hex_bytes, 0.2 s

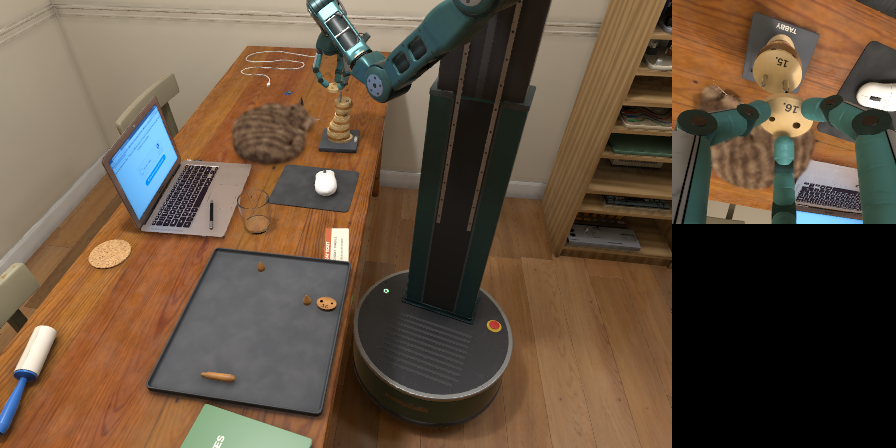R -17 609 1310, 0 100 0, -35 0 -94, 32, tips 0 -22 152, 22 13 153, -22 12 153. Base. Camera 827, -1 67 75, 100 2 0

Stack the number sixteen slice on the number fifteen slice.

87176985B804802819E2E800800800800800800800800800800800800
